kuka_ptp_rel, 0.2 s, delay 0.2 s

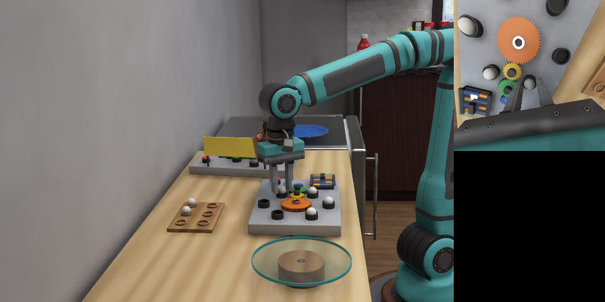R joints -37 -12 116 0 76 89, 431 277 916, 0 0 -100, 79 62 0, 28. Camera 142 1534 1392, 31 -91 -28, -95 -31 -6

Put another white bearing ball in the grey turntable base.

PTP_REL {A1 0.01, A2 -0.11, A3 -0.65, A4 0.00, A5 0.76, A6 -0.01}
